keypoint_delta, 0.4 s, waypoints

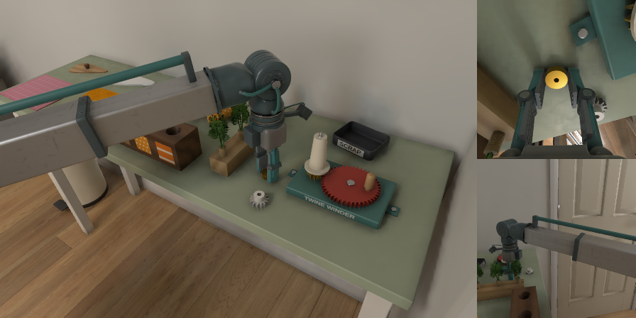R 33 474 536, 0 100 0, 52 0 -86, 29. Base. Camera 492, -4 63 77, 100 7 0

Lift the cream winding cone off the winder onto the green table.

R500496499494500515509500489 B500500500
